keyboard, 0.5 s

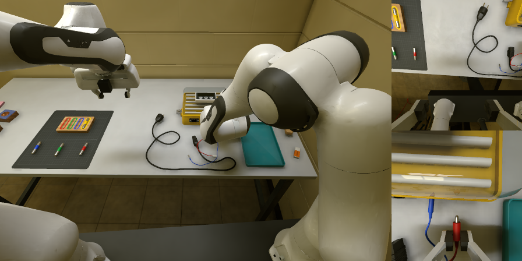R 119 665 683, -2 90 43, 100 0 5, 10. L -294 420 578, 0 100 0, 100 0 6, 80. Camera 735, 0 72 69, 100 0 0

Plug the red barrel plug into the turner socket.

R> d5 f13 w8 e3 x10
